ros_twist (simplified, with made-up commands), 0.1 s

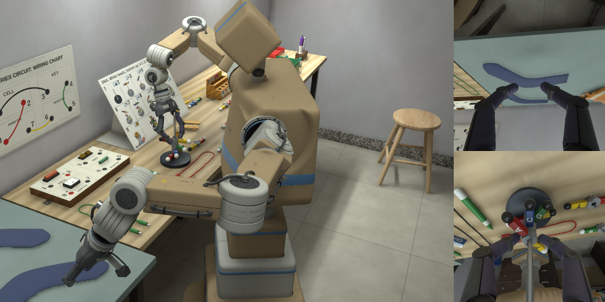R 276 -286 96, -26 28 -93, -76 -65 2, 30, tips 0 -24 145, 0 23 146. L 467 464 151, 44 -27 -86, 52 85 0, 38, tips 0 27 145, 0 -27 146. Base. Camera 228 1270 910, -8 -87 -49, -100 8 3

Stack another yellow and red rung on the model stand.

right_twist: {linear: {x: 0.000, y: 0.000, z: 0.000}, angular: {x: 0.00, y: 0.00, z: 0.00}}
right_gripper: {position: 0.038}
right_thumb: {thumb_x: 0.000, thumb_y: 0.000, thumb_z: 0.000}
right_index: {index_x: 0.000, index_y: 0.000, index_z: 0.000}
left_twist: {linear: {x: 0.000, y: 0.000, z: 0.000}, angular: {x: 0.00, y: 0.00, z: 0.00}}
left_gripper: {position: 0.038}
left_thumb: {thumb_x: 0.000, thumb_y: 0.000, thumb_z: 0.000}
left_index: {index_x: 0.000, index_y: 0.000, index_z: 0.000}
cmd_vel: {linear: {x: 0.000, y: 0.000}, angular: {z: 0.00}}
